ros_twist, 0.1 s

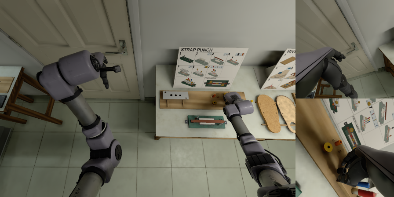R 386 -627 35, -10 -37 -92, 99 -7 -8, 27, tips 15 25 124, 22 67 125, 5 68 125, -11 40 66, -27 37 59. L 545 86 439, 0 1 -100, -100 1 0, 96, tips 15 12 123, 26 -105 124, 5 -106 125, -16 -106 122, -40 -102 103. Base. Camera 214 -13 918, 35 -9 -93, -24 -97 0

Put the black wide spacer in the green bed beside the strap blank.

right_twist: {linear: {x: 0.000, y: 0.000, z: 0.000}, angular: {x: 0.00, y: 0.00, z: 0.00}}
right_gripper: {position: 0.019}
right_thumb: {thumb_x: 0.000, thumb_y: 0.000, thumb_z: 0.000}
right_index: {index_x: 0.000, index_y: 0.000, index_z: 0.000}
right_middle: {middle_x: 0.000, middle_y: 0.000, middle_z: 0.000}
right_ring: {ring_x: 0.000, ring_y: 0.000, ring_z: 0.000}
right_little: {little_x: 0.000, little_y: 0.000, little_z: 0.000}
left_twist: {linear: {x: 0.000, y: 0.000, z: 0.000}, angular: {x: 0.00, y: 0.00, z: 0.00}}
left_gripper: {position: 0.096}
left_thumb: {thumb_x: 0.000, thumb_y: 0.000, thumb_z: 0.000}
left_index: {index_x: 0.000, index_y: 0.000, index_z: 0.000}
left_middle: {middle_x: 0.000, middle_y: 0.000, middle_z: 0.000}
left_ring: {ring_x: 0.000, ring_y: 0.000, ring_z: 0.000}
left_little: {little_x: 0.000, little_y: 0.000, little_z: 0.000}
cmd_vel: {linear: {x: 0.000, y: 0.000}, angular: {z: 0.00}}
